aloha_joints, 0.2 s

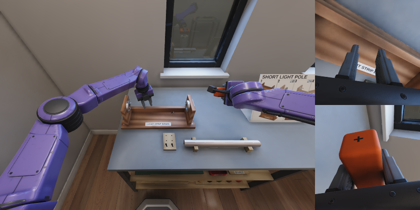R joints 163 57 24 127 -102 -70 -172, 559 -324 267, 79 -26 -55, 57 0 82, 46. L joints 99 14 76 58 79 93 34, 634 63 107, 5 -12 -99, 36 -93 13, 33. Torso joints 687. Base. Head 0 45. Camera 132 0 605, 71 0 -71, 0 -100 0
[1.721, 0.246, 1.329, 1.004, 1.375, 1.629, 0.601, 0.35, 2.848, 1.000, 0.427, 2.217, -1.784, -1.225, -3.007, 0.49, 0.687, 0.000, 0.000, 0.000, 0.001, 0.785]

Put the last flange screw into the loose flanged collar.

[1.724, 0.244, 1.329, 1.005, 1.373, 1.631, 0.605, 0.35, 2.856, 1.011, 0.421, 2.221, -1.786, -1.227, -3.013, 0.39, 0.687, 0.000, 0.000, -0.032, 0.000, 0.785]
